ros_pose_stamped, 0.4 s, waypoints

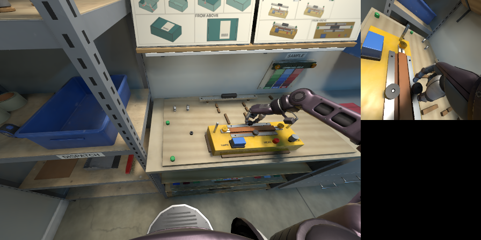R 478 -371 104, 0 0 -100, 64 77 0, 7, tips -1 25 105, 28 51 105, 6 38 58, -9 35 52, -18 34 47. Base. Camera 129 -9 546, 66 -4 -75, -7 -100 0
pose: {position: {x: 0.4782, y: -0.3711, z: 0.1043}, orientation: {x: 0.340, y: 0.940, z: -0.001, w: 0.002}}
gripper: {position: 0.0069}
thumb: {thumb_x: -0.0014, thumb_y: 0.0253, thumb_z: 0.1045}
index: {index_x: 0.0276, index_y: 0.0514, index_z: 0.1054}
middle: {middle_x: 0.0057, middle_y: 0.0381, middle_z: 0.0576}
ring: {ring_x: -0.0086, ring_y: 0.0348, ring_z: 0.0522}
little: {little_x: -0.0179, little_y: 0.0345, little_z: 0.0475}
base: {forward: 0.0000, left: 0.0000, turn_left: 0.000}

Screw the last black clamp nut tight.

pose: {position: {x: 0.4783, y: -0.3710, z: 0.1042}, orientation: {x: 0.340, y: 0.940, z: -0.001, w: 0.002}}
gripper: {position: 0.0000}
thumb: {thumb_x: 0.0108, thumb_y: 0.0345, thumb_z: 0.1034}
index: {index_x: 0.0192, index_y: 0.0408, index_z: 0.1024}
middle: {middle_x: 0.0057, middle_y: 0.0381, middle_z: 0.0577}
ring: {ring_x: -0.0087, ring_y: 0.0348, ring_z: 0.0517}
little: {little_x: -0.0175, little_y: 0.0345, little_z: 0.0477}
